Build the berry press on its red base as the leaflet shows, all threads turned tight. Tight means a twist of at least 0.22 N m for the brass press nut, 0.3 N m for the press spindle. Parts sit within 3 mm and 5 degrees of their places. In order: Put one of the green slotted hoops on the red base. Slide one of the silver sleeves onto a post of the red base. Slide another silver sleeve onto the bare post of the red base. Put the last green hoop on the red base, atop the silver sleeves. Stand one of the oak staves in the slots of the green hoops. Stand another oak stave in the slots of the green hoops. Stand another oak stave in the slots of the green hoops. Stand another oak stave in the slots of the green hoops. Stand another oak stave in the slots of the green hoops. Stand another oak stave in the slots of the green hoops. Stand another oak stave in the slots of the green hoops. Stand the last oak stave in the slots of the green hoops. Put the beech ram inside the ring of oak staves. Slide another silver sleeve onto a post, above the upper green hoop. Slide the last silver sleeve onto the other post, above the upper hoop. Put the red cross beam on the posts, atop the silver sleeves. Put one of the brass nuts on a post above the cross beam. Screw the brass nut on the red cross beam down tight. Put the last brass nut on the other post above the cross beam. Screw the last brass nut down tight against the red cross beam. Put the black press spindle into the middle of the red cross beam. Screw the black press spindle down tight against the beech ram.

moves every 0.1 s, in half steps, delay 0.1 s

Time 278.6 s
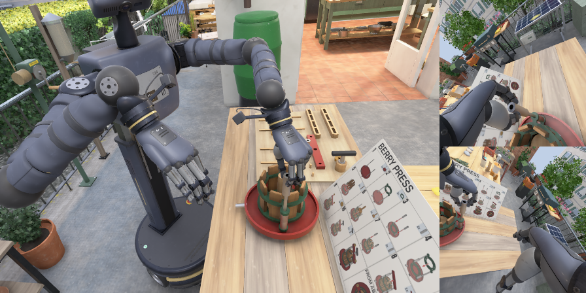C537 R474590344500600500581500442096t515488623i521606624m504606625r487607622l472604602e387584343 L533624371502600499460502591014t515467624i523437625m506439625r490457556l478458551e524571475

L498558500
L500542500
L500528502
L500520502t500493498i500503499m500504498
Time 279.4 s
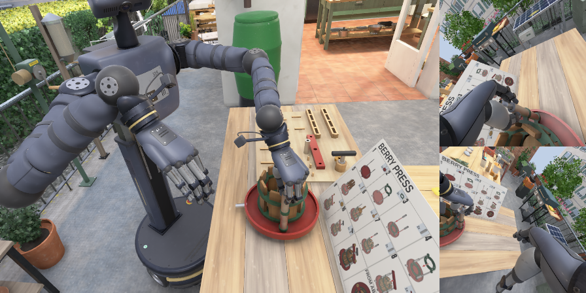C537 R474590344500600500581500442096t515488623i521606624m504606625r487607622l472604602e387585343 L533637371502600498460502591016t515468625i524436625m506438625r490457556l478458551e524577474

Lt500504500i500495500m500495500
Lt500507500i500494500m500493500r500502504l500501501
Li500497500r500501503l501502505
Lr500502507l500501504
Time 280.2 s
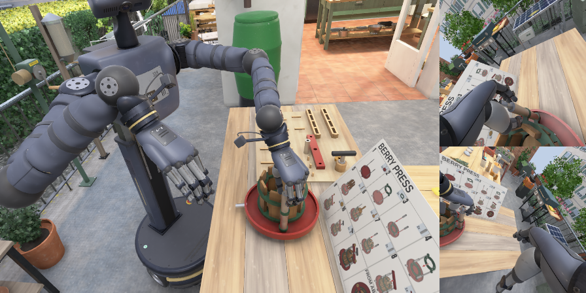C537 R474590344500600500581500442096t515488623i521606624m504606625r487607622l472604602e387585343 L533638371502600498460502591032t515476624i524430625m506430625r490459564l478460557e524577474

Lr500500502
Lr500500502l500500502
L500496500r500501501l500500502
L500486500r500501501
L500470500
L500442502
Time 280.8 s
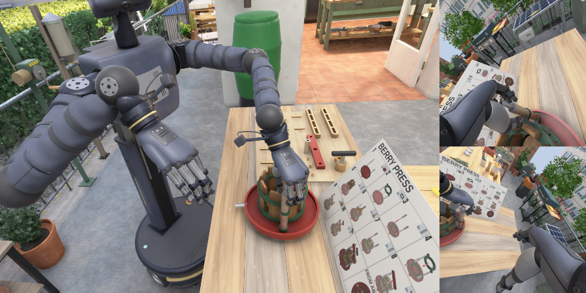C537 R474590344500600500581500442096t515488623i521606624m504606625r487607622l472604602e387585343 L533636371502600498460502591032t515477624i524430625m506430625r490460566l478460559e524576475

L501416504e503452507
L510408522
L520420547t500502500i500498500m500498500
L534468578
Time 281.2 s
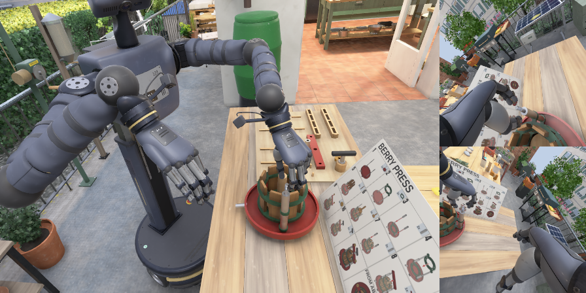C537 R473590344500600500581500442096t515488623i521606624m504606625r487607622l472604602e386584343 L534619375502600498460502591032t515477624i524430625m506430625r490460566l478460559e527566480

L546518600
L552546612502500502500e535516603
L550550609e527516605
L549548607e519522601
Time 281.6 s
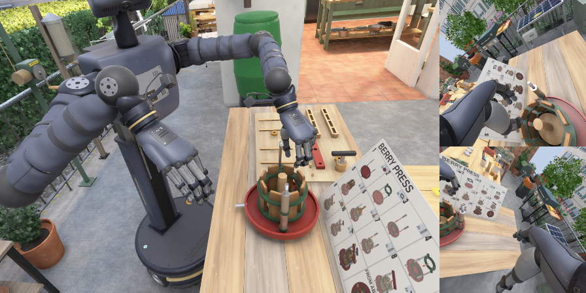C537 R474590344500600500581500442096t515488623i521606624m504606625r487607622l472604602e387584343 L544622396502600499459502591035t515478624i524428625m506428625r490460566l478460559e534569502

L547548607e512524598
L546548609502500502500e505526599
Re502502500 L548548609e498522595
L550548609e493516590
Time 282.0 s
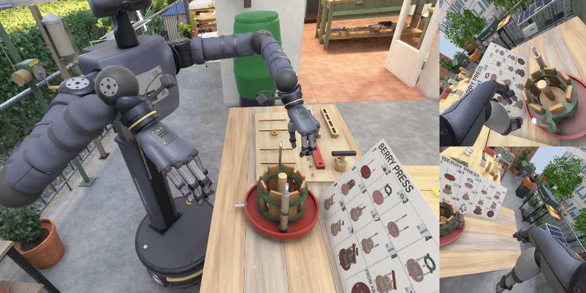C537 R474590344500600500581500442096t515488623i521606624m504606625r487607622l472604602e386584343 L554632419501600499459501591035t515478624i524428625m506428625r490460566l478460559e535574524

L549548607
L549544605
L547548607502498502500
L548548609
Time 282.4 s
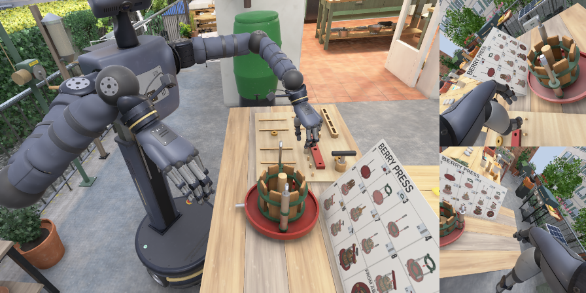C537 R474590344500600500581500442096t515488623i521606624m504606625r487607622l472604602e387585343 L565643442501600499459501591035t515478624i524428625m506428625r490460566l478460559e532578542

L549546607
L546542600e478508551
L540540589
L531538569
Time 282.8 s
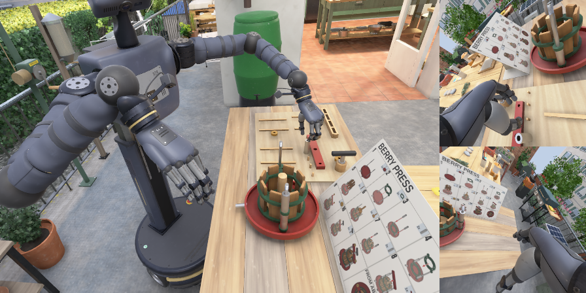C537 R474590344500600500581500442096t515488623i521606624m504606625r487607622l472604602e387585343 L575652465500600499459500591035t515478624i524428625m506428625r490460566l478460559e527581554

L523534549
L513528527
L504522511
L500512500
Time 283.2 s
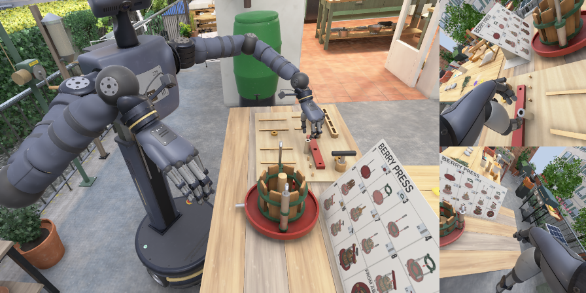C537 R474590344500600500581500442096t515488623i521606624m504606625r487607622l472604602e387585343 L579659474500600499459500591035t515478624i524428625m506428625r490460566l478460559e525584556

L500504500
hold
hold
hold
L500510500
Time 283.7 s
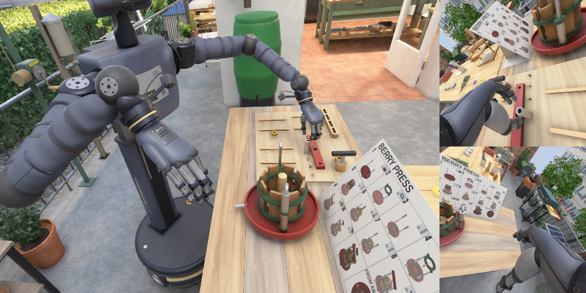C537 R474590344500600500581500442096t515488623i521606624m504606625r487607622l472604602e387585343 L579661474500600500459500591035t515478624i524428625m506428625r490460566l478460559e526584555

L500522498
L498532498
L500538500
L500532500
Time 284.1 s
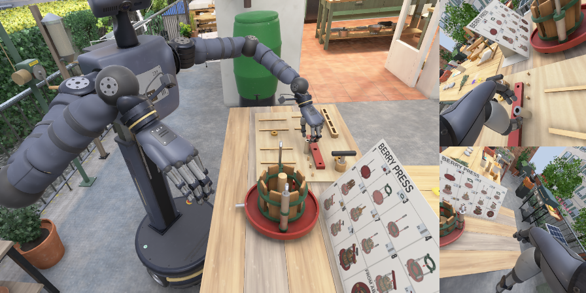C537 R474590344500600500581500442096t515488623i521606624m504606625r487607622l472604602e387585343 L579666474500600500459500591035t515478624i524428625m506428625r490460566l478460559e526587554

L500522500
hold
hold
hold
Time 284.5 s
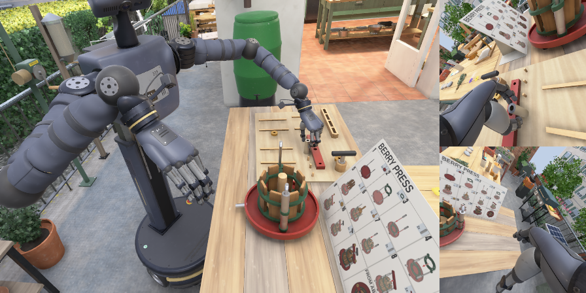C537 R474590344500600500581500442096t515488623i521606624m504606625r487607622l472604602e387585343 L579670474500600500459500591035t515478624i524428625m506428625r490460566l478460559e526588553

Lt500494500i500504500m500505500
L500500500502500500500
Lm500505500
Lt500496500i500504500m500505500
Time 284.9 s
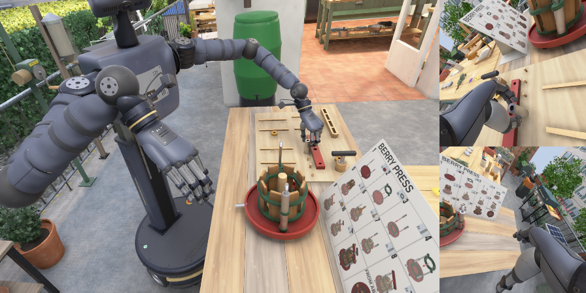C537 R474590344500600500581500442096t515488623i521606624m504606625r487607622l472604602e387585343 L579670474500600500459500591026t515473624i524432625m506432625r490460566l478460559e526588553

Lt500496500m500505500
Lt500496500i500504500m500505500
Lt500496500i500504500m500505500
Lt500496500m500505500
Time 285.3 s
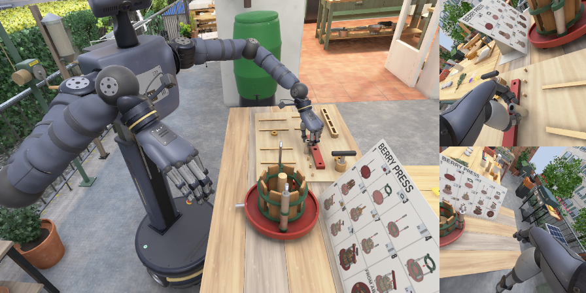C537 R474590344500600500581500442096t515488623i521606624m504606625r487607622l472604602e387585343 L579670474500600501459499591017t515469625i524436625m506438625r490460566l478460559e526588553

Lt500501500i500504501m500501500
Li500504500m500499499
Lt500495499i500501500m500503499
Lt501488497i499501499m500506498r500500498l501500498
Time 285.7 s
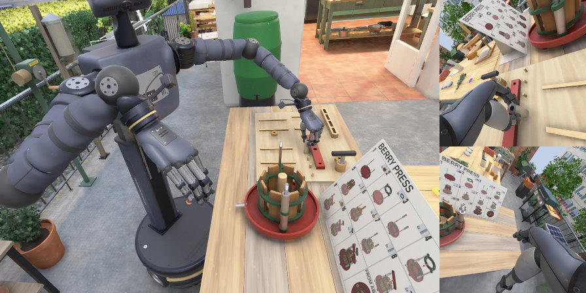C537 R474590344500600500581500442096t515488623i521606624m504606625r487607622l472604602e387585343 L579670474500600501459499591017t515471625i524439626m506439625r490460566l478460559e526588553

Lr500500497
Lt501489497i499503498l501500497
Li499505498m499506498r500500497
Lt500490497r500500497l500500498
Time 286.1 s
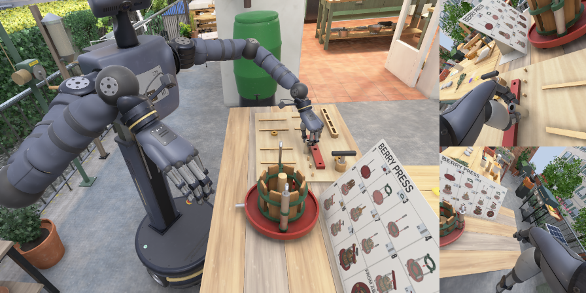C537 R474590344500600500581500442096t515488623i521606624m504606625r487607622l472604602e387585343 L579670474500600501459499591014t516468624i523438625m506440625r490460563l479460557e526588553

Li500504499l500500498
Lr500500497l500500498
hold
L500494500r500499497l500499498
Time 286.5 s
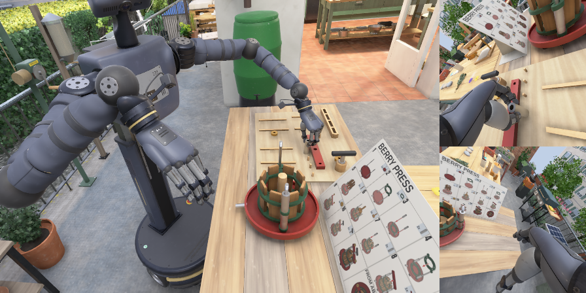C537 R474590344500600500581500442096t515488623i521606624m504606625r487607622l472604602e387585343 L579670474500600501459499591013t516467624i524438625m506440626r490460560l479460554e526588553

L500480500
L498456498
L497428495r499499498l500499498e497468516
L485408481e497462514
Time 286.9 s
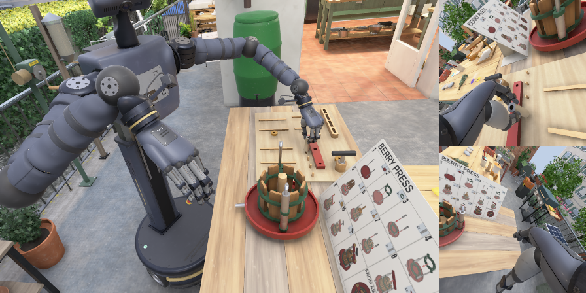C537 R474590344500600500581500442096t515488623i521606624m504606625r487607622l472604602e387585343 L579661474500600500459500591013t516467624i524438625m506440626r490459557l478459552e526584555

L467400459t499489497i499504499m500507497e498462510
L453406438t499488496i499505498m500508496r500498499e505468495
L443416426t500487496i499506498e512474480
L439422417500502500500e516474470
